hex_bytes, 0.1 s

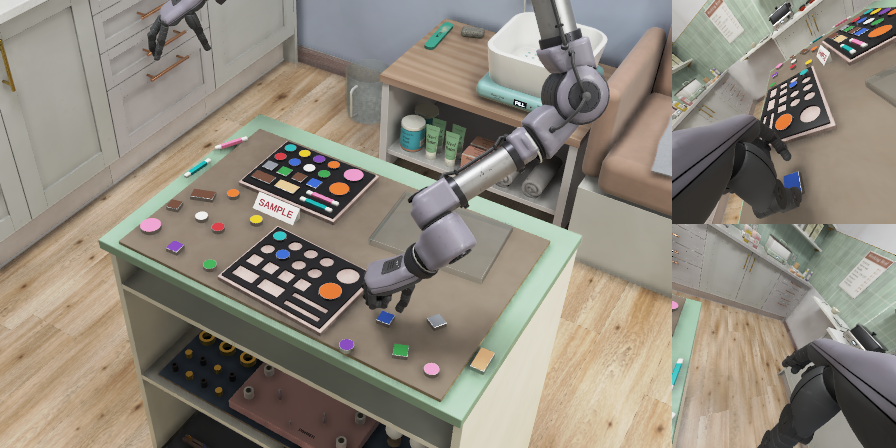R -353 1012 1795, 0 100 0, -96 0 -29, 96, tips 15 -12 123, 26 105 124, 5 106 125, -16 106 122, -40 102 103. L 97 1175 1141, 0 100 1, 97 0 -23, 21, tips 15 -21 124, 23 -71 125, 5 -43 75, -11 -40 66, -27 -38 60. Base. Camera 1222, 0 65 76, 100 0 0

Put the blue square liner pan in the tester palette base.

8008008008008008000008008008008008008008008008008008008008008008008077FC805800800800C6B800800800800800800800800800800800800800800800800800800
